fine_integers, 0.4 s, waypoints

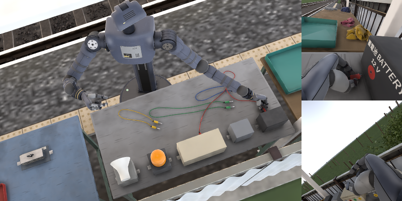R 498 -109 482, -11 99 -12, 97 13 20, 13, tips 15 27 125, 15 66 125, 6 44 74, -10 40 66, -22 39 60. L 358 865 13, 61 34 -72, 49 -87 1, 2, tips 16 -34 124, 16 -58 126, 6 -44 71, -10 -40 63, -21 -39 57. Base. Camera 1136 286 1930, -40 -9 -91, -3 100 -9
49787,-10868,48183,-10953,-14952,-12140,1285,1472,2717,12461,1526,6618,12532,639,4387,7411,-991,4009,6596,-2154,3880,5976,35776,86478,1320,-26601,-7017,-10802,213,1621,-3384,12435,1632,-5784,12571,634,-4410,7074,-951,-3999,6273,-2071,-3912,5655,0,0,0

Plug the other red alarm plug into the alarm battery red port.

49813,-10794,48181,-10950,-14944,-12143,1265,1468,2727,12461,1504,6646,12531,634,4386,7404,-996,4034,6683,-2125,3881,6028,32689,85187,4509,-26859,-6551,-10843,0,1639,-4240,12184,1721,-4984,12326,637,-4417,6576,-950,-4002,5881,-2072,-3950,5379,-1,0,6
